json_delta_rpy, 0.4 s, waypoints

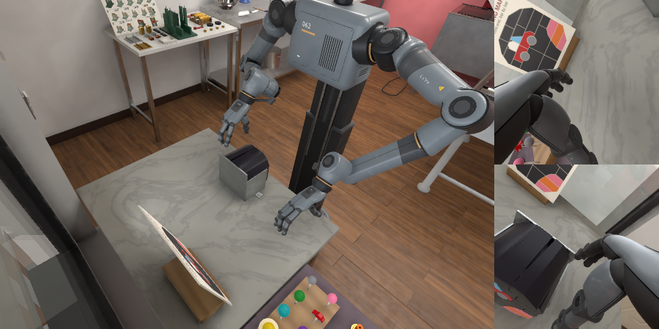R 414 -95 183, 0 0 -100, 100 1 0, 96, tips 17 -10 123, 29 103 124, 6 104 125, -13 41 67. L 466 287 84, 16 27 -95, -93 35 -6, 96, tips 16 31 111, 31 -124 111, 6 -125 113, -20 -125 109. Base. Camera 991 535 854, -52 -50 -69, -73 68 6

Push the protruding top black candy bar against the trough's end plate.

{"right": {"position": {"x": -0.5, "y": -0.2, "z": -3.6}, "thumb": {"thumb_x": -0.1, "thumb_y": 0.1, "thumb_z": 0.0}, "index": {"index_x": 0.3, "index_y": -0.2, "index_z": 0.1}, "middle": {"middle_x": 0.0, "middle_y": -0.5, "middle_z": 0.0}, "ring": {"ring_x": 0.1, "ring_y": 0.0, "ring_z": 0.2}}, "left": {"position": {"x": -0.1, "y": -0.1, "z": 0.2}, "thumb": {"thumb_x": 0.1, "thumb_y": -0.6, "thumb_z": 0.0}, "index": {"index_x": 0.3, "index_y": -0.7, "index_z": -0.4}, "middle": {"middle_x": 0.0, "middle_y": 0.3, "middle_z": 0.3}, "ring": {"ring_x": -0.2, "ring_y": -0.1, "ring_z": -0.1}}}
